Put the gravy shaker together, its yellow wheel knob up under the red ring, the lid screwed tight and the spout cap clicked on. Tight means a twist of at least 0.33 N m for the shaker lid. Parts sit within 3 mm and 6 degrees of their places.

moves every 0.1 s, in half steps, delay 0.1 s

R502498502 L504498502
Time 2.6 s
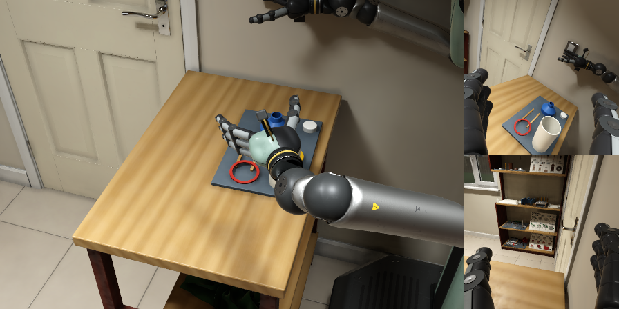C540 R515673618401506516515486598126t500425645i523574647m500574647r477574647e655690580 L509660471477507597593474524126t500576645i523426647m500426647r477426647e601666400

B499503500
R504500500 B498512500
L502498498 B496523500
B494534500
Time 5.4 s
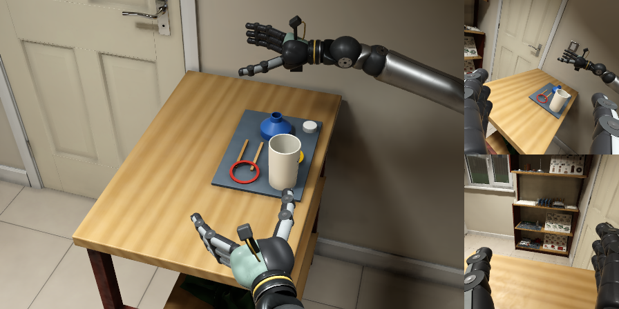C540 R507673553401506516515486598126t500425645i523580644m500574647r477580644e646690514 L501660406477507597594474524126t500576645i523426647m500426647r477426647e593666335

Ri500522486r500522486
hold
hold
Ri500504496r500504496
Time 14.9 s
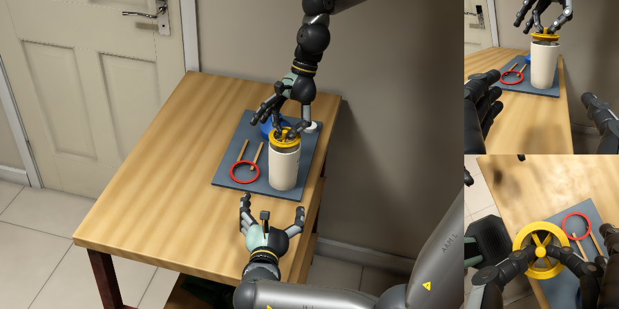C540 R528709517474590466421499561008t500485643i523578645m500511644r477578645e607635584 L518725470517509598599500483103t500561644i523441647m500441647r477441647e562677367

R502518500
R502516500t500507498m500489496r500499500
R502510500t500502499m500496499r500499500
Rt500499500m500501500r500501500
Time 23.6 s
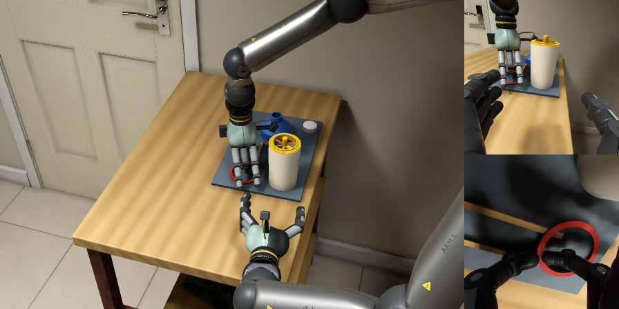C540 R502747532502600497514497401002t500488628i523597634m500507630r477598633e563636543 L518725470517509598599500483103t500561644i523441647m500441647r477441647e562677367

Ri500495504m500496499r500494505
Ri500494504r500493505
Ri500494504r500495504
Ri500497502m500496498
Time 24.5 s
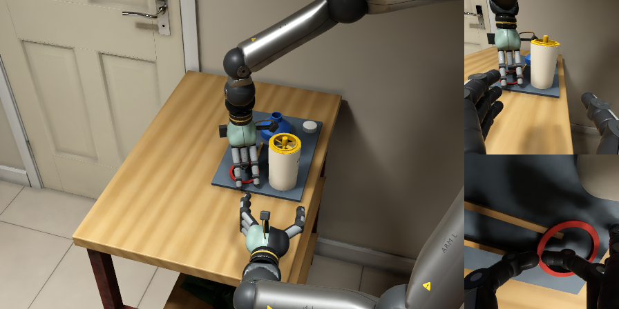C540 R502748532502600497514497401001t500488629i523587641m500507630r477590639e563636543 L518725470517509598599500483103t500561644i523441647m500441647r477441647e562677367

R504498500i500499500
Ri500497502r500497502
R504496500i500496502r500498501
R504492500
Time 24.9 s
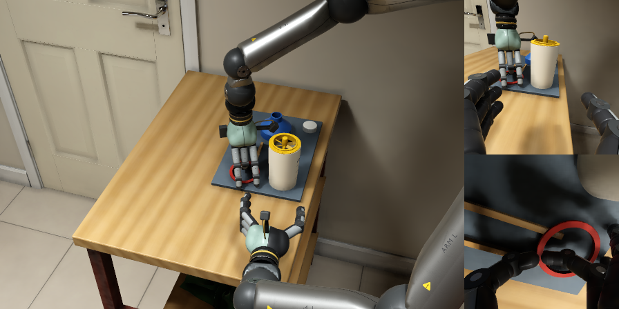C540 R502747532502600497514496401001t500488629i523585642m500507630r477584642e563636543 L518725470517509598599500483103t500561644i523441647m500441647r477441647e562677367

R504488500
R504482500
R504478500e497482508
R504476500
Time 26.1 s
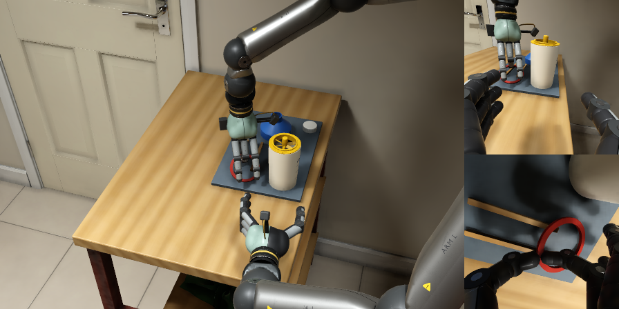C540 R502741531503600492514492401000t500489628i523582643m500507630r477582643e563631548 L518725470517509598599500483103t500561644i523441647m500441647r477441647e562677367

R504474504478500498500
R504474502478500498500
R504476502478500496500
R504482500484500497500
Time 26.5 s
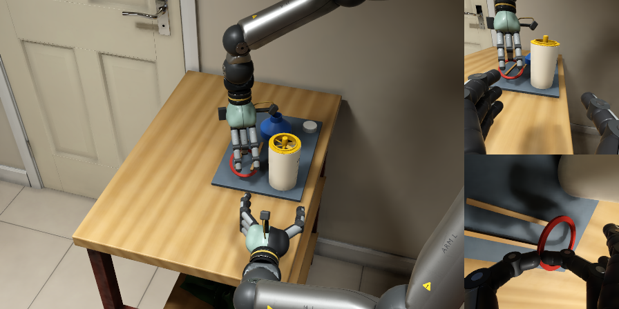C540 R502735532505597476513476404000t500489628i523582643m500507630r477582643e564629551 L518725470517509598599500483103t500561644i523441647m500441647r477441647e562677367

R502490498
hold
hold
hold
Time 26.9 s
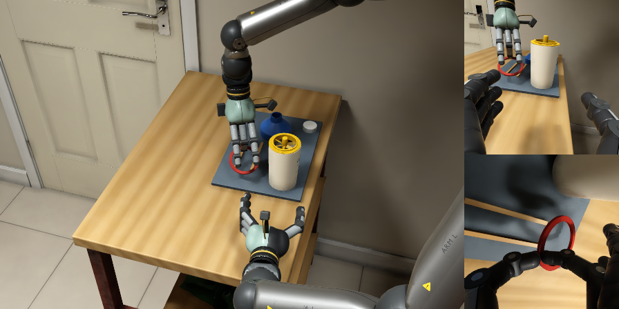C540 R502734532506596473513473405000t500489628i523582643m500507630r477582643e564629550 L518725470517509598599500483103t500561644i523441647m500441647r477441647e562677367

R504480500494500500500t500502500m500495497
R504462500488500499500
R504446502486500499500
R504436502484500499500
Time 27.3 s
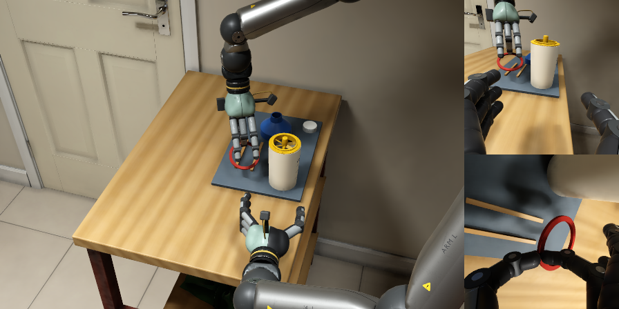C540 R502728532506594467513466407000t500490628i523582643m500507631r477582643e565626553 L518725470517509598599500483103t500561644i523441647m500441647r477441647e562677367

R504432502482502499500
R504434502480502498500
R506436502482500499500
R506438500482500499500e497466508
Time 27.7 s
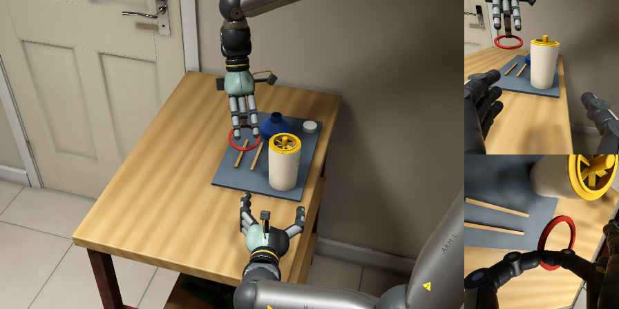C540 R502713533507589455512454412000t500490628i523582643m500507631r477582643e567621558 L518725470517509598599500483103t500561644i523441647m500441647r477441647e562677367

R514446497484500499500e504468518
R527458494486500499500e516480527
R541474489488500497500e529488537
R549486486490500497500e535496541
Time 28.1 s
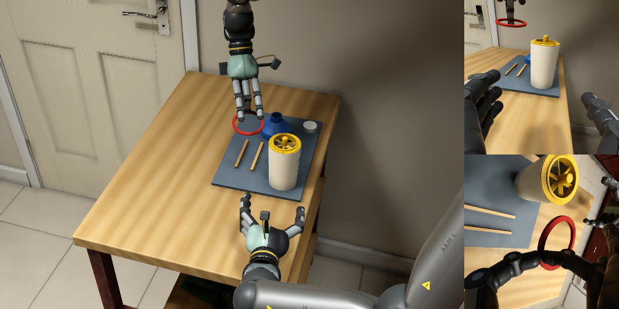C540 R506704531508584446512445417000t500490628i523582643m500507631r477582643e572615565 L518725470517509598599500483103t500561644i523441647m500441647r477441647e562677367

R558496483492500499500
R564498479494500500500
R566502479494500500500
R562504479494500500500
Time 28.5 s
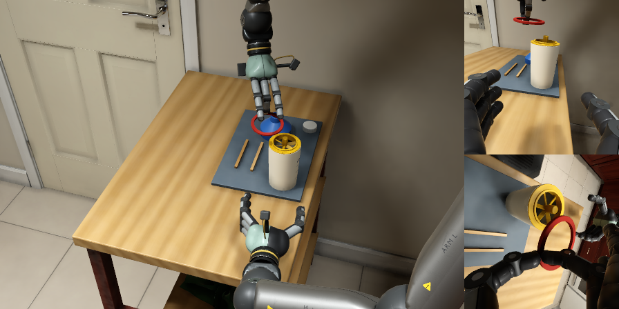C540 R519704527508581442511441420000t500490628i523582643m500507631r477582643e584617576 L518725470517509598599500483103t500561644i523441647m500441647r477441647e562678367

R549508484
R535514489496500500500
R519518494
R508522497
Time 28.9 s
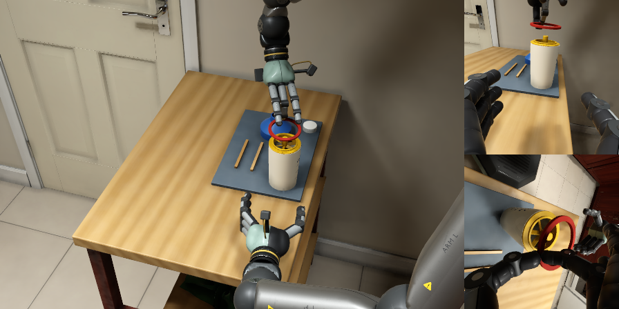C540 R527707525508579440511439422000t500490628i523582643m500507631r477582643e590620580 L518725470517509598599500483103t500561644i523441647m500441647r477441647e562678367

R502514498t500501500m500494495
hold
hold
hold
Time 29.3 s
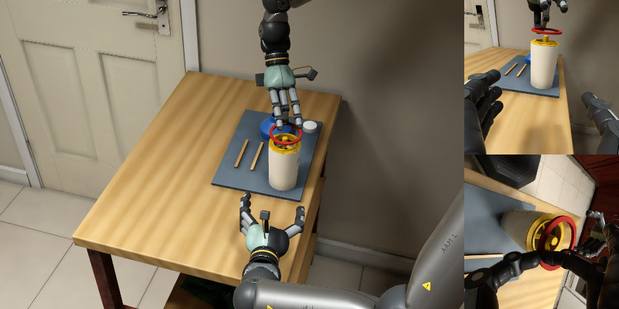C540 R527709525509579439511439422000t500489628i523582643m500507631r477582643e590621580 L518725470517509598599500483103t500561644i523441647m500441647r477441647e562678367

R502512498
R500524496
R502524496
R502516498m500495496
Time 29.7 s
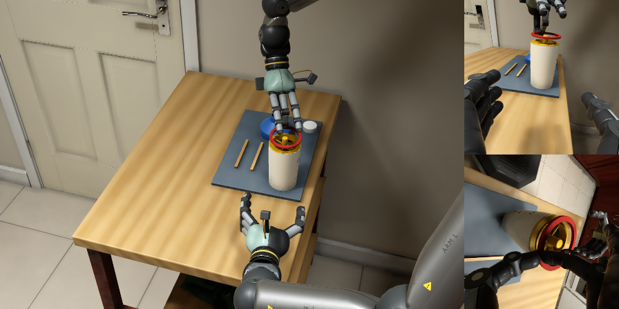C540 R527713524509579439511439422000t500489628i523582643m500507631r477582643e589623578 L518725470517509598599500483103t500561644i523441647m500441647r477441647e562678367

Rt500501500m500498499
Rt500499500m500501500
R502498498
Rt500498500m500501500
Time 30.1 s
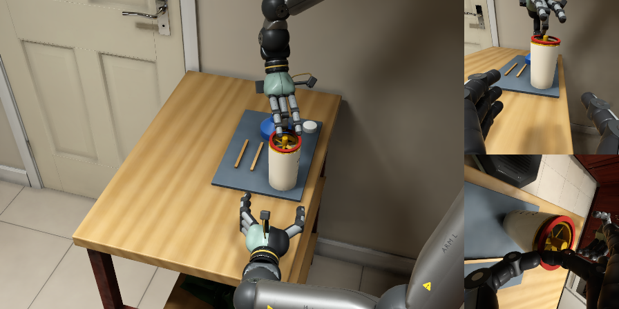C540 R527714524509579439511439422001t500489628i523582643m500508631r477582643e589624578 L518725470517509598599500483103t500561644i523441647m500441647r477441647e562678367

Rt500498500m500502500
Rt500496500i500503499m500504500r500503499
Rt500496500i500511493m500506500r500511493
Ri500513491r500513491
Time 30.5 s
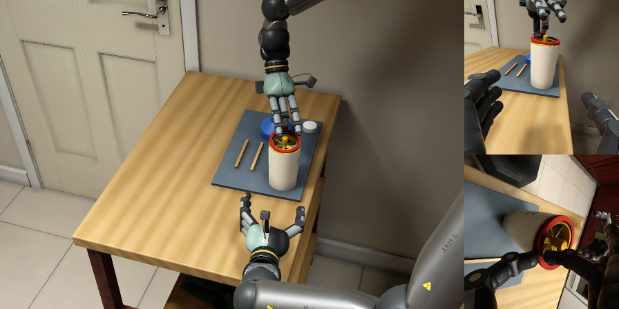C540 R527714524509579439511439422008t500486628i523586641m500511631r477586641e589624578 L518725470517509598599500483103t500561644i523441647m500441647r477441647e562678367

Ri500513491r500512492
R502496498t500500501i500509494m500501500r500510493
R502482498t500500501i500506495r500507495
R502468500i500504496
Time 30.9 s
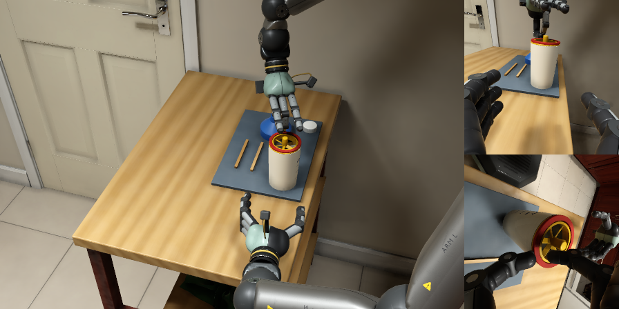C540 R527713524509579439511439422012t500484629i523599632m500514631r477601631e589623579 L518725470517509598599500483103t500561644i523441647m500441647r477441647e562678367

R502462500i500503497r500502498
R502464498i500503498
R502478498
R502492498500498500500r500503497
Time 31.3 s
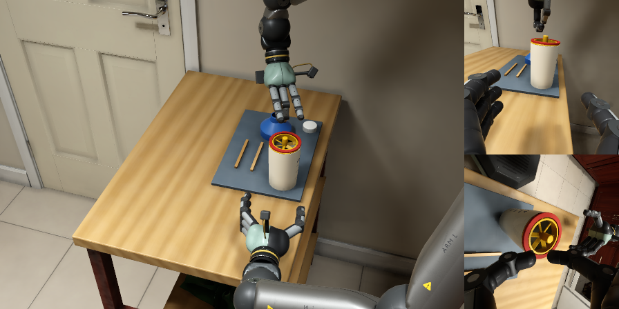C540 R527706524508579440511439422012t500484629i523603629m500514631r477600631e591620580 L518725470517509598599500483103t500561644i523441647m500441647r477441647e562678367

hold
hold
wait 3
R502498498
hold
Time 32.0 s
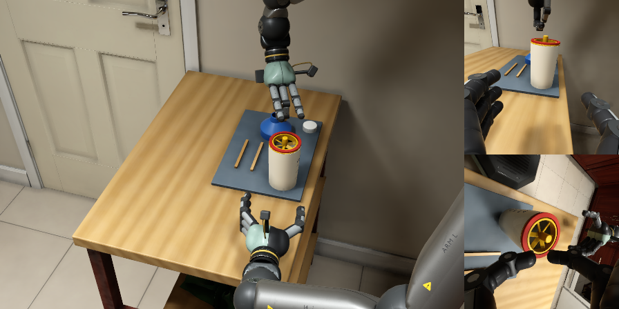C540 R527706524509579440512439422012t500484629i523603629m500514631r477600631e590620580 L518725470517509598599500483103t500561644i523441647m500441647r477441647e562678367

hold
Rt500498502i500499501m500502502r500502498
Rt500486512i500492506m500515511r500496503
Rt500467518i500486511m500536518r500489509
Rt500452514i500480513m500549513r500482511
Rt500455506i500480511m500543504r500484509
Rt500467498i500485507
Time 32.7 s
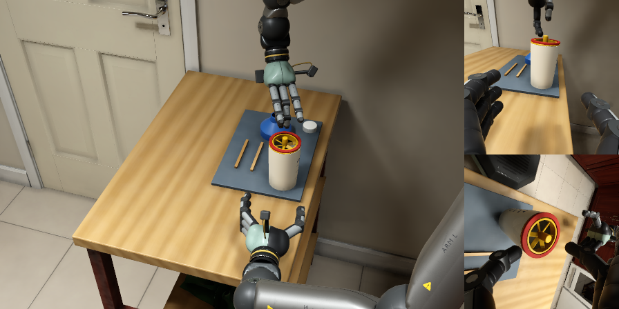C540 R527706524509579440512439422088t500449648i523586641m500555649r477585642e590620580 L518725470517509598599500483103t500561644i523441647m500441647r477441647e562678367

Ri500491504m500512498r500491504
Rr500494502
Rt500497499
R502494502502494504500
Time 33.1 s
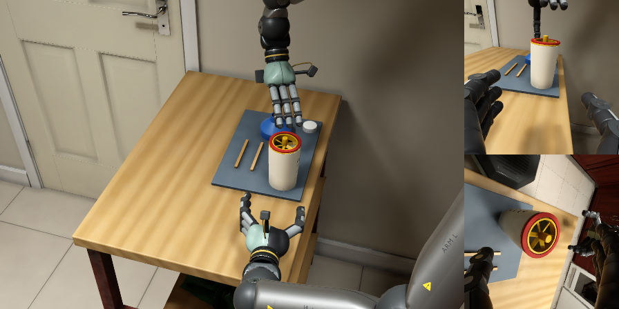C540 R527706524509579440512439422126t500426645i523574647m500574647r477574647e590620580 L518725470517509598599500483103t500561644i523441647m500441647r477441647e562678367

R501486510503484512500
R502484524506468525500t500504500i500497500m500497500r500497500
R503490538509448539500t500508500i500493500m500493500r500493500e496464506
R502498546510434545500t500511500i500491500m500490500r500491500
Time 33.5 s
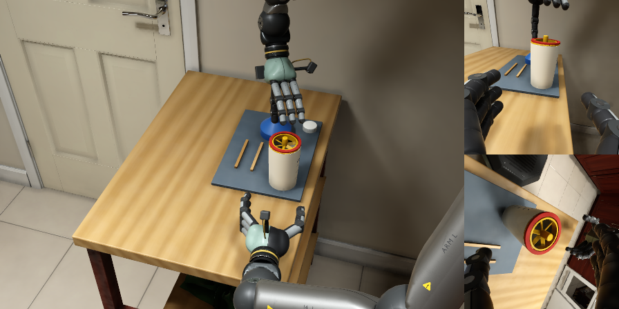C540 R527704528508582444534445424126t500427645i523572647m500572647r477572647e591615581 L518725470517509598599500483103t500561644i523441647m500441647r477441647e562677367

R502504548512428545500t500507500i500496500m500496500r500496500
R502510546514426543500t500503501i500501500
R502516544515426541500t500497500i500501500m500500499r500499500
R502522542515424537500t500500499i500497500m500496500r500496500
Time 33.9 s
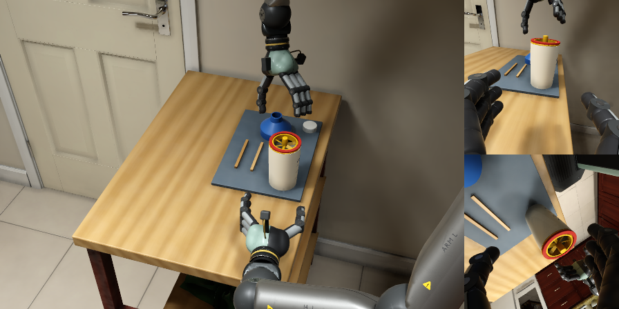C540 R527706539507590456583471453114t500434646i523567647m500566647r477566647e590609582 L518725470517509598599500483103t500561644i523441647m500441647r477441647e562677367

R503524540515422535500t500503499i500497499
R501526540515420533500i500497500m500497500r500497500
R501528540516420529500t500502500i500500499m500501500r500501500e481480490
R503528538516420525500t500505501i500498500m500497500r500498500e481482488
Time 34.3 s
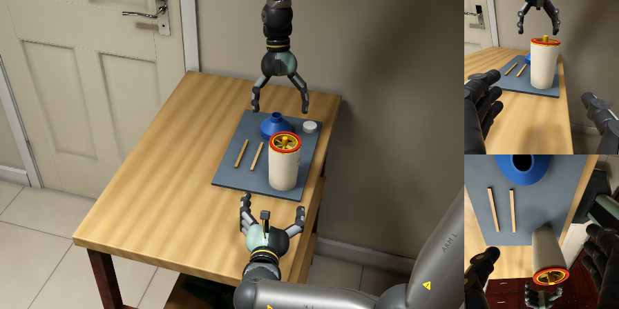C540 R527712549504595470600498507107t500436645i523563647m500562647r477561647e588606581 L518725470517509598599500483103t500561644i523441647m500441647r477441647e562677367

R503528540516418523500t500499500i500499500m500499500r500499500
R503528538516418519500t500501500m500499500r500499500e487508493
R503528540517418517500t500506501i500496501m500497501r500497501e490516495
R505530541517418513500t500501500i500499500m500500499r500500499e493512491
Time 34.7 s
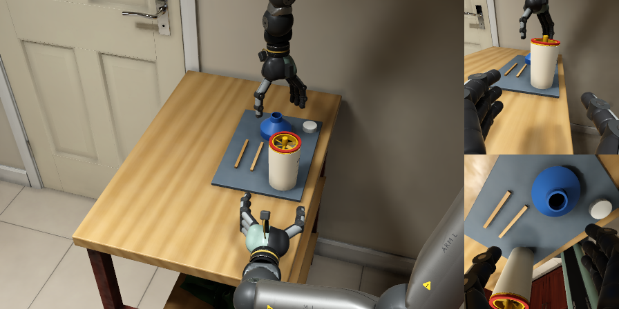C540 R526719558503599484576508564105t500438645i523562647m500561647r477561647e587606579 L518725470517509598599500483103t500561644i523441647m500441647r477441647e562677367

R503528540517418511500t500504501i500498500m500498500r500498500e489514493
R501524532515428507500t500497499i500501499m500502499r500502499e495518494
R502518524514444505500e493510493
R503510514508466503500i500501500
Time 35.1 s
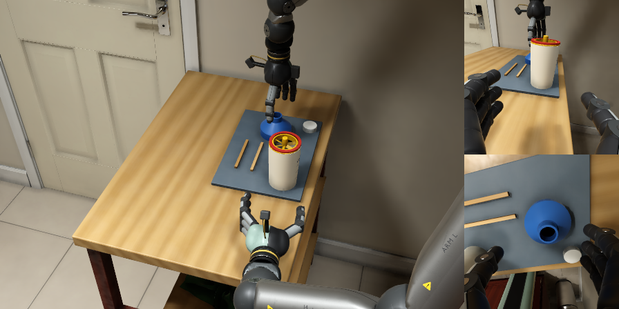C540 R526725566501600497529503596103t500439646i523561647m500560647r477560647e586608578 L518725470517509598599500483103t500561644i523441647m500441647r477441647e562678367

R501502506504486502500m500501500
hold
hold
R502498498500500500500
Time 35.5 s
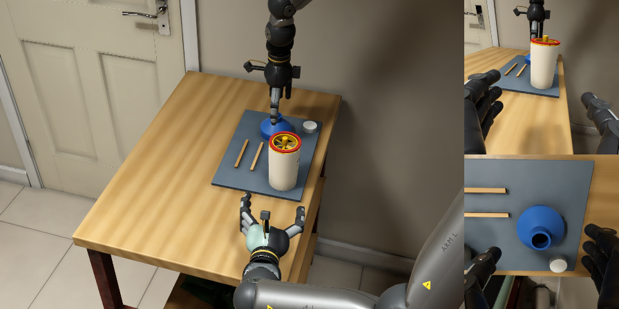C540 R526726568500600500519500598106t500438645i523561647m500561646r477561646e585608578 L518725470517509598599500483103t500561644i523441647m500441647r477441647e562677367

R502508498 L503504510
R502530498 L510512529
R500546498 L516522551
R500552498 L518532572
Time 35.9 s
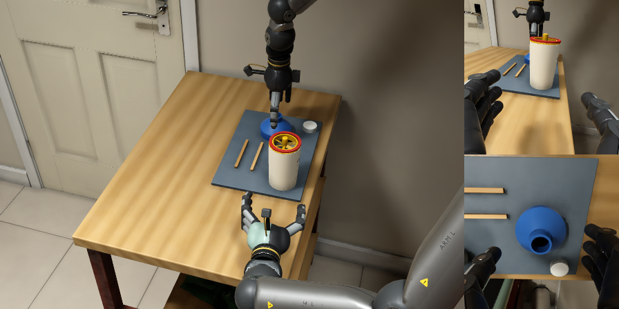C540 R526732568500600500519500598106t500438645i523561647m500561646r477561646e584612577 L520728477517509598599500483103t500561644i523441647m500441647r477441647e562679372

R500550498t500504500i500497500m500496500r500496500 L519534582
R502546498t500505500i500496500m500495500r500495500 L521534584
R502534498i500496500 L520526578
R504524498t500501501i500499500m500499501 L516516568
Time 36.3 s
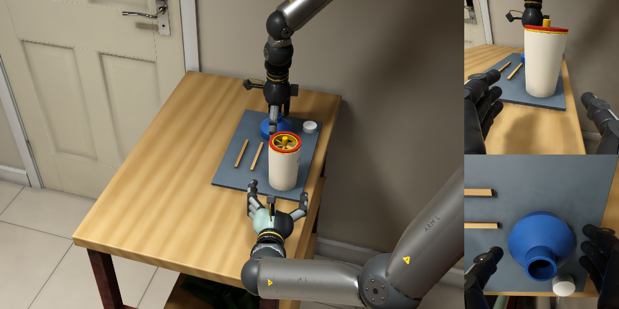C540 R526742568500600500519500598098t500441645i523558647m500557646r477557646e581618574 L523735495517508598599500483103t500561644i523441647m500441647r477441647e559680388

R502514498t500506501i500498500m500497501r500496501 L515508561
R502506498t500501500m500499500r500499500 L513504561
Rt500502500m500498500r500498500 L511504555t500495501i500503500m500503500r500503500
Rt500506500i500495500m500496500r500496500 L508502545t500494501i500504500m500504500r500504500
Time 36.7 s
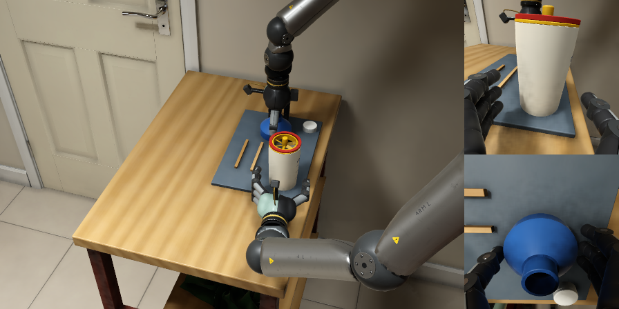C540 R526745568500600500519500598094t500444645i523557647m500555647r477555647e581620573 L526737508517508598599500483101t500560645i523441647m500441647r477441647e558680399

Rt500499500i500499500m500501500r500501500 L507502533t500495500i500504500m500504500r500504500
L506500525t500497500i500505500m500505500r500505500
Ri500502500r500503500 L505498514i500505500m500505500r500505500
L504498504t500499500
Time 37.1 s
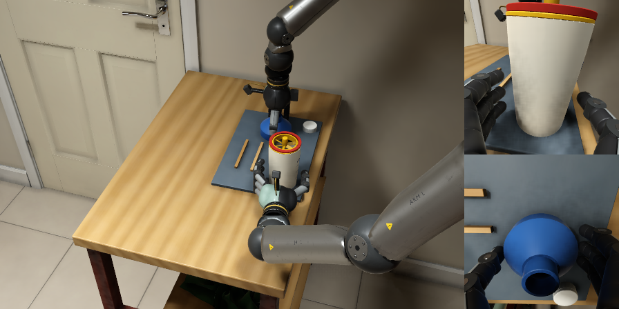C540 R526745568500600500519500598095t500443645i523555647m500556647r477555647e581620573 L527738515517509598599500483091t500556645i523447647m500447647r477447647e557679405

Lt500498500
Lt500499500
Rt500504500i500497500m500497500r500496500 Lt500492500i500505500m500505500r500505500
Rt500506500i500495500m500496500r500495500 Lt500498500i500503500m500503500r500503500
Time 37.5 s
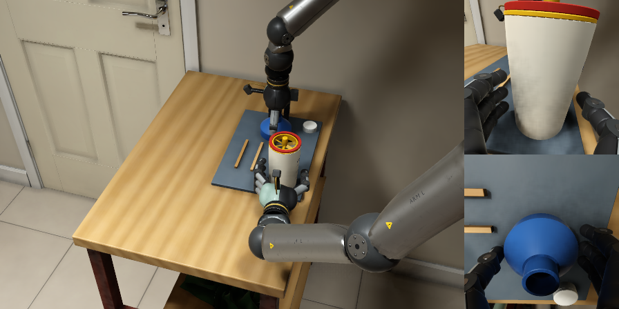C540 R526745568500600500519500598095t500443645i523555647m500556647r477555647e581620573 L527738515517509598599500483086t500554645i523450647m500450647r477450647e557679405

Rm500496500r500495500 Lt500496500i500505500m500505500r500505500
Ri500495500m500496500r500495500 Lt500497500i500505500m500505500r500505500
Ri500495500m500496500r500495500 Li500505500m500505500r500505500
Rt500497500i500495500m500501500r500495500 Lt500497500i500505500m500505500r500505500
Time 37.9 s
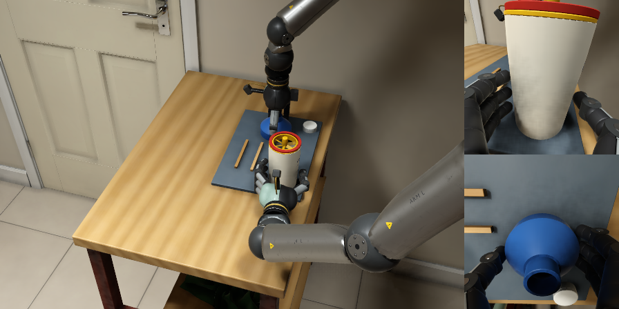C540 R526745568500600500519500598087t500447645i523549647m500552647r477549647e581620573 L527738515517509598599500483077t500550645i523455647m500455647r477455647e557679405

Ri500495500m500501500r500495500 Lt500496500i500505500m500505500r500505500
Ri500495500r500495500 Lt500496500i500499500m500505500r500505500
Ri500495500r500495500 Lt500496500i500499500m500499500r500505500
Ri500495500r500495500 Lt500499500i500501500m500501500r500501500
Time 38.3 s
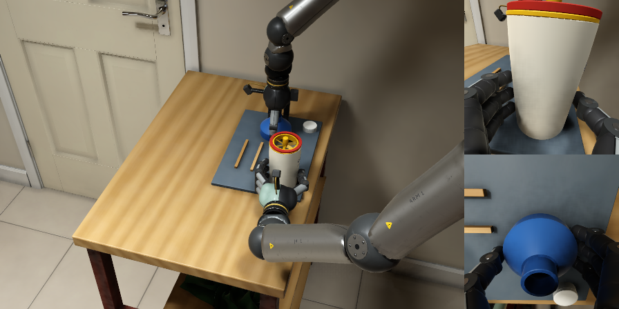C540 R526745568500600500519500598090t500444645i523544647m500552647r477544647e581620573 L527738515517509598599500483071t500547645i523456647m500458647r477459647e557679405

Rt500502500i500500499r500499500 Lt500490499i500507499m500506499r500505499
Rt500510500i500499500m500497500r500498500 Lt500480498i500512499m500512499r500510499
Rt500516500i500496500m500494500r500496500 Lt500475496i500513498m500514498r500513498
Rt500519499i500492500m500492500r500492499 Li500513499
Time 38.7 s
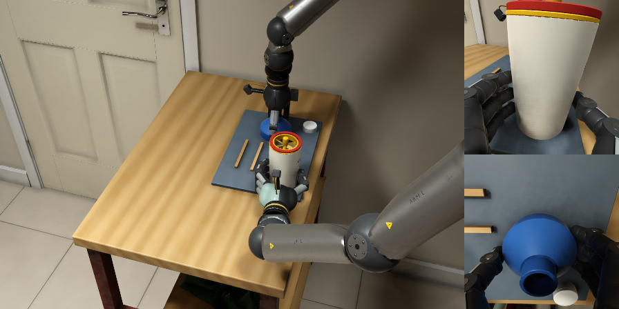C540 R526745568500600500519500598085t500447645i523544646m500550647r477544647e581620573 L527738515517509598599500483068t500545645i523459646m500459646r477460646e557679405

Ri500490499r500490499 Lt500474495i500515498m500515498r500515498
Rt500517499i500488499m500493500r500488499 Lt500474496i500515499
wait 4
R500496496
L502496496
hold
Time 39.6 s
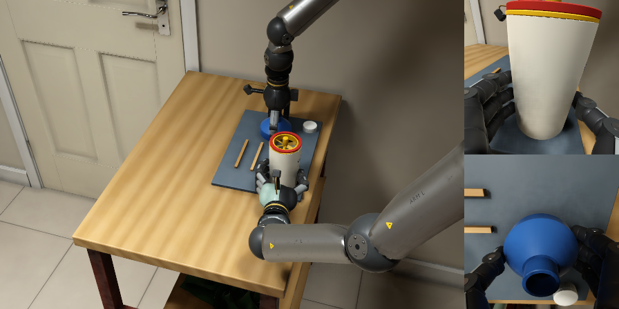C540 R526744568500600500519500598084t500448645i523544646m500550647r477544646e581620573 L527738515517509598599500483068t500545645i523459647m500460646r477461646e557679405

hold
hold
R502478498
R502458494500498500500
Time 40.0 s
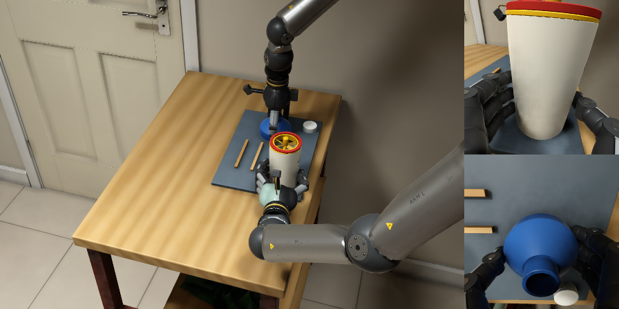C540 R526743568500600500519500598084t500448645i523544646m500550647r477544646e581619574 L527738515517509598599500483068t500545645i523459647m500460646r477461646e558679405

R501444486500492500500
R500438476500486500500
R497428462500476500500
R496420450500468500500
